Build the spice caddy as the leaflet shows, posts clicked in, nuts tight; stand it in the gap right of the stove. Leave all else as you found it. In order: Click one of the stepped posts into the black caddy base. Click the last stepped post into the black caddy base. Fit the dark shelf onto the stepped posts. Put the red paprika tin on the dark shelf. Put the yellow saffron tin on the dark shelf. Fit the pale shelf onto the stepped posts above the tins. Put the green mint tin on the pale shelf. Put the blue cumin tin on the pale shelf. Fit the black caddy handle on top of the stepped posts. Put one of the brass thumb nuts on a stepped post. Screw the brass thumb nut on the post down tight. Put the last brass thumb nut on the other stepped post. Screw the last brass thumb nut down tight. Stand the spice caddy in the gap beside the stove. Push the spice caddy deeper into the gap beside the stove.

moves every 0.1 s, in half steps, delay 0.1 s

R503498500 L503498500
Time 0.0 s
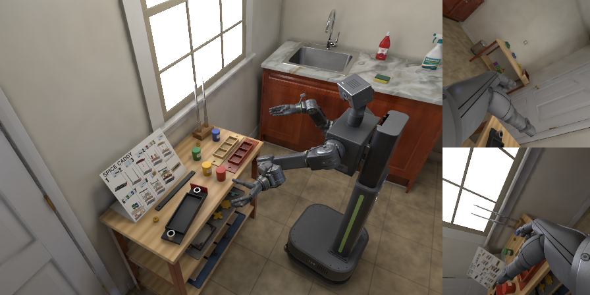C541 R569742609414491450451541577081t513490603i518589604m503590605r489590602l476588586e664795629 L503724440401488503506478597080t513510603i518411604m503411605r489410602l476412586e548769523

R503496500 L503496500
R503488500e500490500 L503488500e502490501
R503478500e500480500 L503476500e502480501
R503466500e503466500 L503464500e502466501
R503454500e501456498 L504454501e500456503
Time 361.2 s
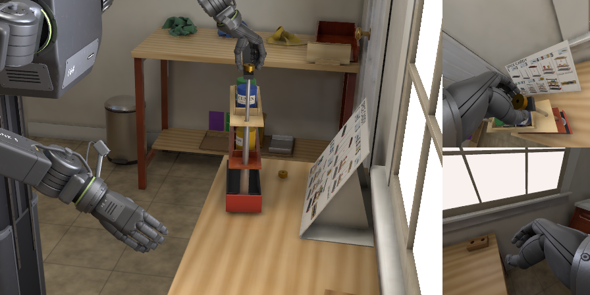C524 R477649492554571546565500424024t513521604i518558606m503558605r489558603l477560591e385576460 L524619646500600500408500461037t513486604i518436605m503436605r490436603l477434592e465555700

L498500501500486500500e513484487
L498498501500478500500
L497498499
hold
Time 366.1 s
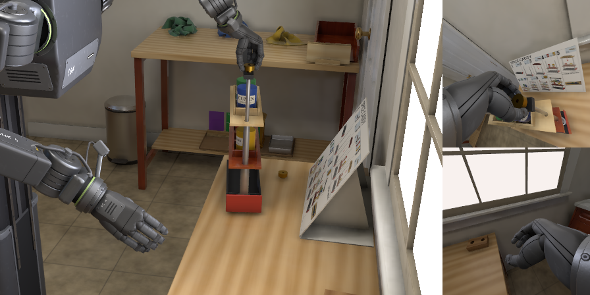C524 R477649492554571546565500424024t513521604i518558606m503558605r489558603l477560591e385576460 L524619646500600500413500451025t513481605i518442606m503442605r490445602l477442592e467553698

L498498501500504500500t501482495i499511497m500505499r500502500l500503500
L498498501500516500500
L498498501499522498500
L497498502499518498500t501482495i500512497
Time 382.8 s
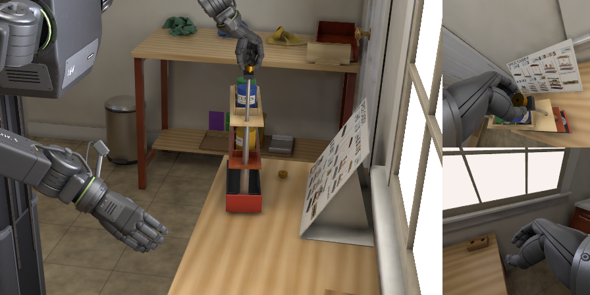C524 R477649492554571546565500424024t513521604i518558606m503558605r489558603l477560591e385576460 L524619646500600500409500458022t513478604i518442605m504444605r490449602l477447591e466553699

Lt501480493i499514496m500505498
Lt501481494
Lt501482495i499513497m500504499
Lt500489497i500508498m500503499
Lt500498500i500501500m500501500
Lt500501500i500499500m500499500r500499500l500499500
Li500498500m500498500r500498500l500498500
L498500501t500501500i500498500m500497500r500497500l500497500
Lt500502500i500497500m500497500r500497500l500497500
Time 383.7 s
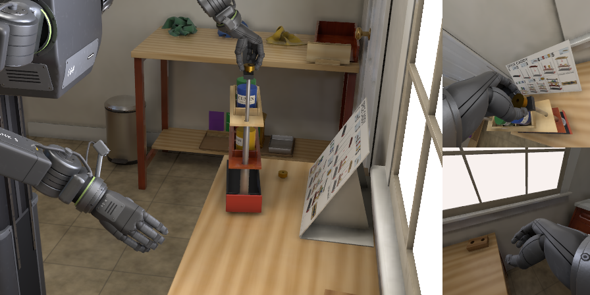C524 R477649492554571546565500424024t513521604i518558606m503558605r489558603l477560591e385576460 L524619646501600500409501459026t513481605i518441606m503442605r490449602l477446591e465554700

Lt500506500i500495500m500495500r500491500l500491500
Li500497500r500489500l500490500
Lt500503500m500497500
hold
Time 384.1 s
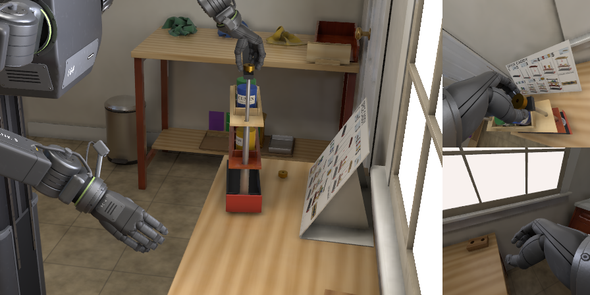C524 R477649491554571546565500424024t513521604i518558606m503558605r489558603l477560591e385576460 L524619646501600500409501459035t513485605i518436606m503438605r490440602l477438592e465554700

L498498501500496500500
L498498501500484500500e513484487
L497498502500478500500
hold
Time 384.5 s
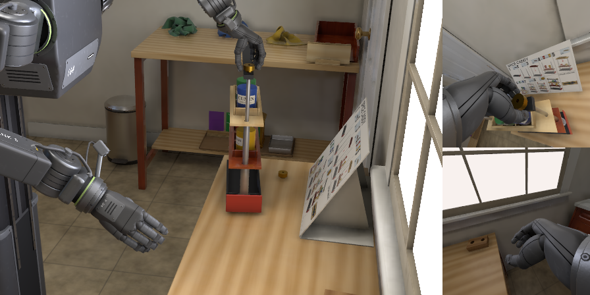C524 R477649492554571546565500424024t513521604i518558606m503558605r489558603l477560591e385576460 L524619646501600500410501457037t513486605i518436606m503436605r489436602l477434591e466553699

hold
hold
L498500501500498500500
hold
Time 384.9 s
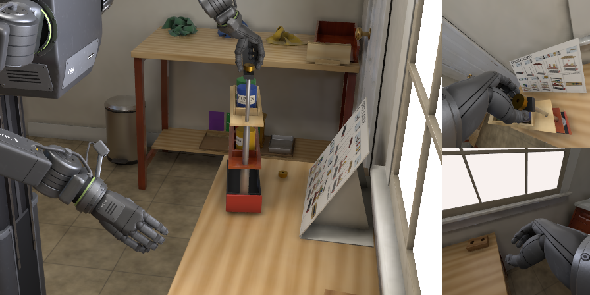C524 R477649491554571546565500424024t513521604i518558606m503558605r489558603l477560591e385576460 L524619646501600500413501450037t513486605i518436606m503436605r489436602l477434591e467552698

hold
Lt500497500i500503500m500501500r500502500l500503500
Lt500494500i500507500m500505500r500505500l500506500
Lr500505500l500506500
Lt499495500i500506499m500505500r500505500l500505500
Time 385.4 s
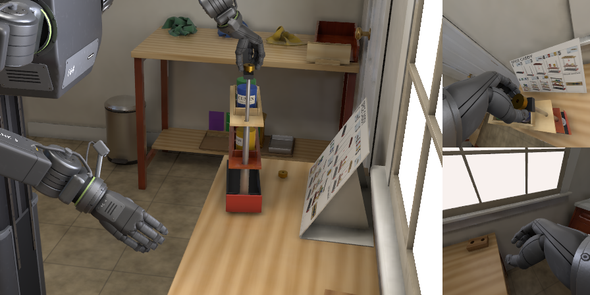C524 R477649491554571546565500424024t513521604i518558606m503558605r489558603l477560591e385576460 L524619646501600500413500450032t513483605i518439606m503438605r490438602l477437591e468552697

Lt499500500i500502499m500502500r500505500l500504500
Lt500492498i500506498r500506500l500505500
Lt502483495i500510497m500502499
Lt502476492i499514496m501504498
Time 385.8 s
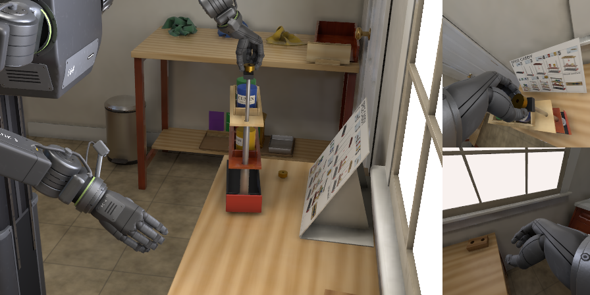C524 R477649491554571546565500424024t513521604i518558606m503558605r489558603l477560591e385576460 L524619646501600500413500450026t513481605i518443605m503442605r490444602l477443592e468552697

hold
L498498501500510500500i499515496m500504499r500502500l500501500
L499498503500520500500t503484496i499513497m500503500
L499498503500520500500t503486496i500512497
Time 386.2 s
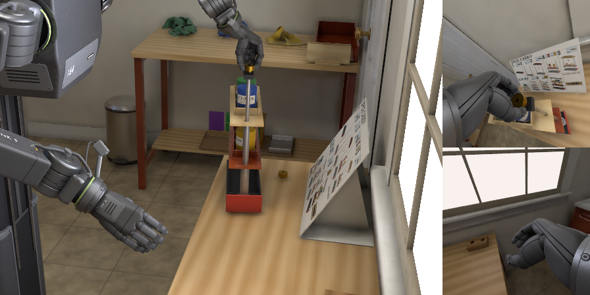C524 R477649491554571546565500424024t513521604i518558606m503558605r489558603l477560591e385576460 L524619646501600500413500451023t512478604i518442605m504443604r490447602l477446592e467552698

L499498503500514500500
L498498501t501486496i500511497m500501499
Lt500487496
Lt500487497
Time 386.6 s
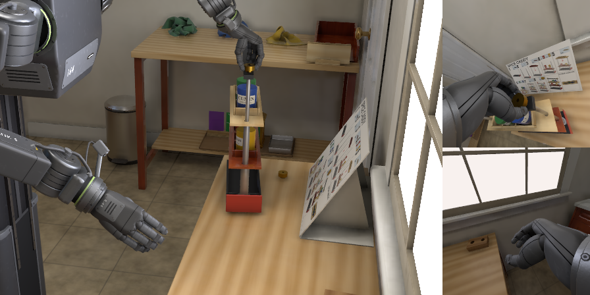C524 R477649492554571546565500424024t513521604i518558606m503558605r489558603l477560591e385576460 L524619646500600500409500459023t514479604i518443606m503444605r490449602l477446592e465553699

Lt500485496
Lt500491498i499507499
Lt500498500i500501500m500501500
Lt500501500i500499500m500499500r500499500l500499500
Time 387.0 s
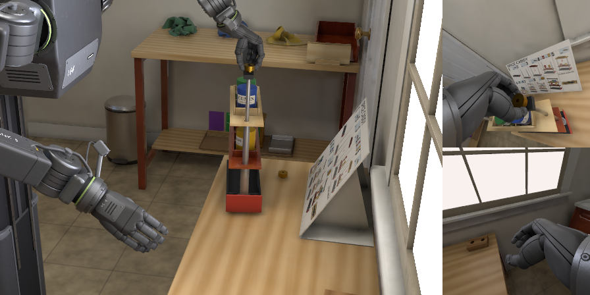C524 R477649492554571546565500424024t513521604i518558606m503558605r489558603l477560591e385576460 L524619646500600500409500459025t513481604i518442606m503443604r490449602l477446592e465553699

Lt501501500i500498500m500498500r500498500l500498500
Lt501501500i500498500m500497500r500497500l500497500
Lt500502500i500497500m500497500r500497500l500497500
Lt500505500i500495500m500495501r500491500l500491500
Lt499504500r500490500l500491500
Lt499502500r500492500l500493500
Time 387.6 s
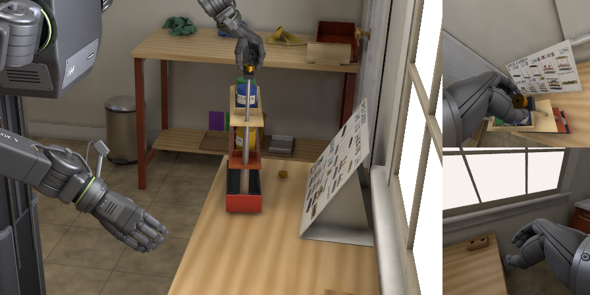C524 R477649492554571546565500424024t513521604i518558606m503558605r489558603l477560591e385576460 L524619646500600500409500459034t514485604i518437606m503438605r490441602l477439592e465553699

hold
L497500502500496500500m500499500
L497500499500484500500
L497498499500478500500
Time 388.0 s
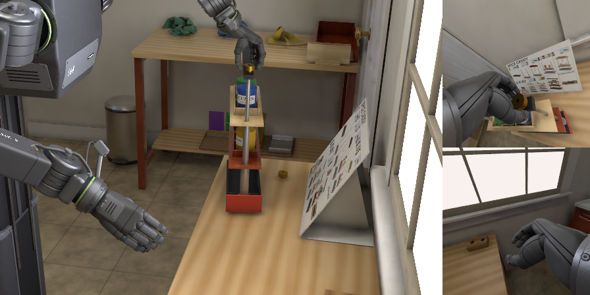C524 R477649492554571546565500424024t513521604i518558606m503558605r489558603l477560591e385576460 L524619646500600500409500458037t513486604i518436606m503436605r489436602l477434592e465553699

hold
hold
hold
hold
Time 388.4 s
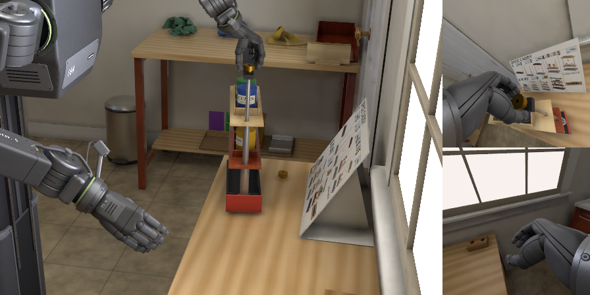C524 R477649491554571546565500424024t513521604i518558606m503558605r489558603l477560591e385576460 L524619646500600500413500450037t513486604i518436606m503436605r489436602l477434592e468552697

hold
L498500501
Lt500495500i500506500m500505500r500505500l500505500
Li500507500
Lt500495500i500507499m500505500r500505500l500505500
Lt500496500i500504499m500505500r500505500l500505500
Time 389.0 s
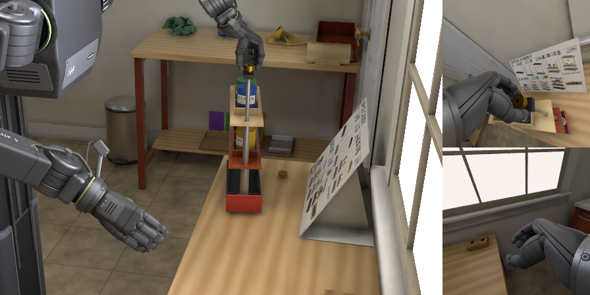C524 R477649491554571546565500424024t513521604i518558606m503558605r489558603l477560591e385576460 L524619646500600500413500450030t513482605i518440606m503440605r489439602l477438592e468552697

Lt500499500m500501500r500505500l500505500
Lt500492498i500506499m500501499r500506500l500506500
Lt501487497i499509498m500502499
hold
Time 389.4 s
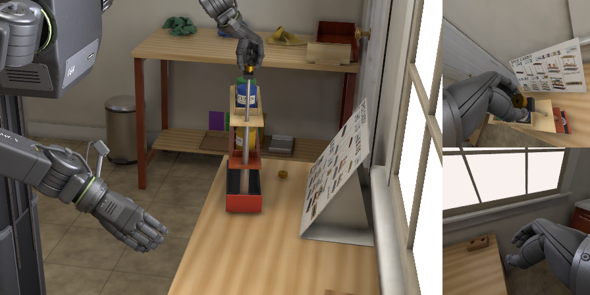C524 R477649492554571546565500424024t513521604i518558606m503558605r489558603l477560591e385576460 L524619646500600500413500450025t513481605i518442605m503442605r489445602l477444592e468552697

L497498502500504500500t501486497i499510498m500504499r500502500l500502500
L497498502500514500500t501484496i500511497
L497500502499520498500i500512497
L497500502499518498500t500483495i499513497m501505499r500502500l500502500
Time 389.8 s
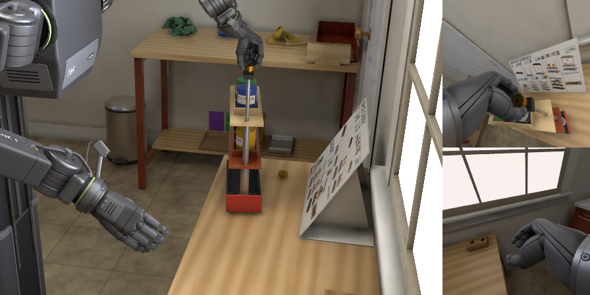C524 R477649491554571546565500424024t513521604i518558606m503558605r489558603l477560591e385576460 L524619646500600500412500453023t513479604i518443606m503443605r490449602l477447592e467552698

Ll500501500
L498500501500504500500t500484496i499512497
hold
Lt500486496i500511497
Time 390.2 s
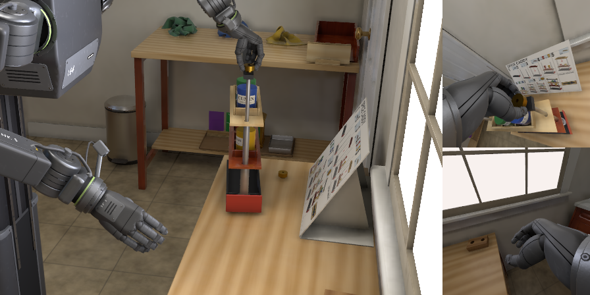C524 R477649491554571546565500424024t513521604i518558606m503558605r489558603l477560591e385576460 L524619646501600500409501459023t513479604i518443606m503443605r490450602l477449592e465554700

Lt500491498i500508498m500503499
Lt500496499i500503499m500501499
Lt501500500i499500500m500499500
Lt500501500i499499500r500499500l500499500
Lt500501500i500498500m500498500r500497500l500497500
Lt500502500i500498500m500497500r500496500l500497500
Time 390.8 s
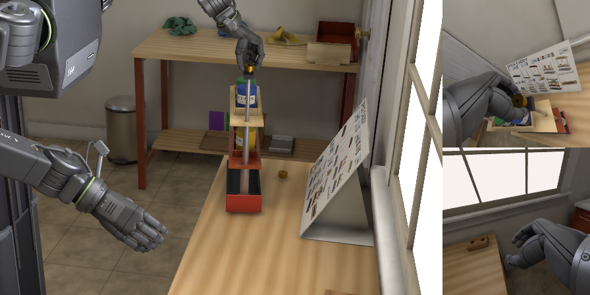C524 R477649491554571546565500424024t513521604i518558606m503558605r489558603l477560591e385576460 L524619646501600500409501459026t513481605i517441606m503442605r490450602l477448592e465554700

Lt500504500i500495500m500495500r500494500l500494500
Lt500505500i500494500m500495500r500489500l500489500
Lt499503500i500496499r500489500l500489500
hold
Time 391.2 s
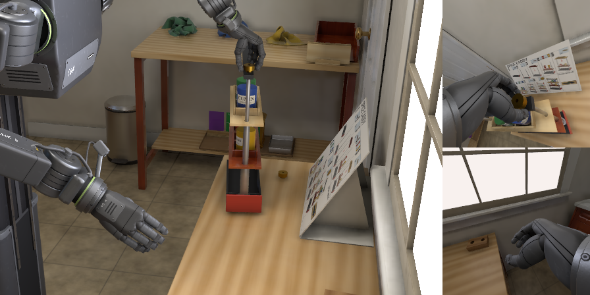C524 R477649492554571546565500424024t513521604i518558606m503558605r489558603l477560591e385576460 L524620646501600500409500460034t513484605i518437606m503438605r489443602l477441592e465554700

hold
hold
hold
L497498502500490500500e508486490
L497498502500480500500
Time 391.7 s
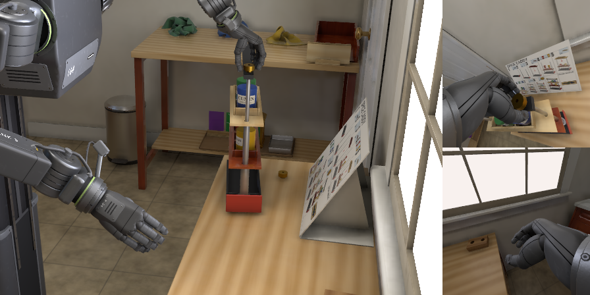C524 R477649492554571546565500424024t513521604i518558606m503558605r489558603l477560591e385576460 L524619646501600500409500459037t512486605i518435605m503436605r489435602l477434592e465554700

L498498501500478500500
Li500501500
hold
hold
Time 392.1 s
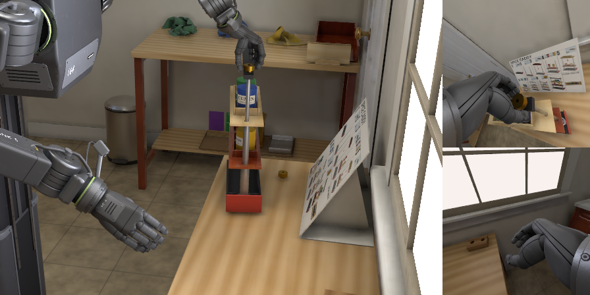C524 R477649491554571546565500424024t513521604i518558606m503558605r489558603l477560591e385576460 L524619646500600500413500451037t512486605i518435605m503436605r489435602l477434592e468552697

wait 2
Lt500498500i500501500m500502500r500502500l500502500
Lt500495500i500505500m500505500r500505500l500505500
Lt500495500m500505500r500505500
Lt500495500i500504500m500505500r500505500l500505500
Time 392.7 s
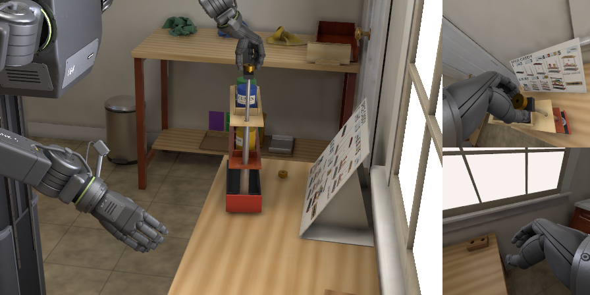C524 R477649492554571546565500424024t513521604i518558606m503558605r489558603l477560591e385576460 L524619646500600500413500450033t512484605i518438605m503438605r489437602l477436592e468551697

Lt500495500i500504500m500504500r500505500l500505500
Lt500498499i500501500m500501500r500505500l500505500
Lt501490497i500504499m500501499r500504500
Lt501484495i500507498m500503498
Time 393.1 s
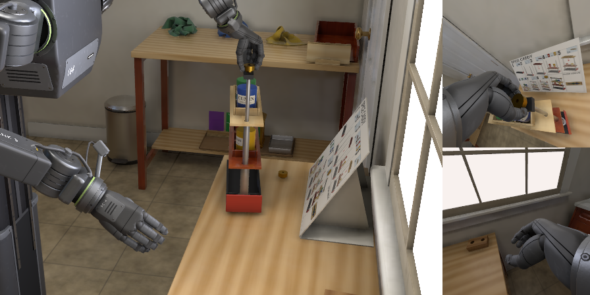C524 R477649491554571546565500424024t513521604i518558606m503558605r489558603l477560591e385576460 L524619646500600500413500450026t513480605i518441605m503443605r489444602l477442592e468551697

Lt501483496i500508498
L499498503500510500500t501483495i499510498m500505499r500501500l500502500
L499498503500520500500t501482495i499511497
L499498503500520500500t502480494i499512497m501505499
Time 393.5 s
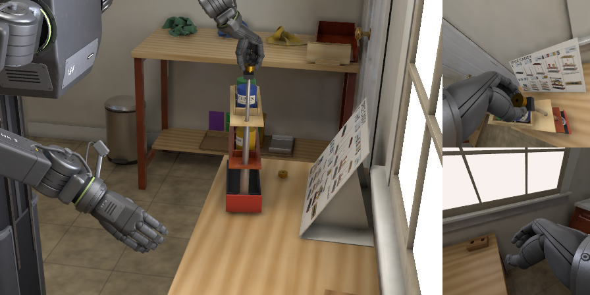C524 R477649491554571546565500424024t513521604i518558606m503558605r489558603l477560591e385576460 L524619646500600500412500452023t513478604i518442605m503443605r490446602l477445592e468552697

L498498504499514498500t502478493m501505498
hold
Li500512496
Lt500479492i500513496
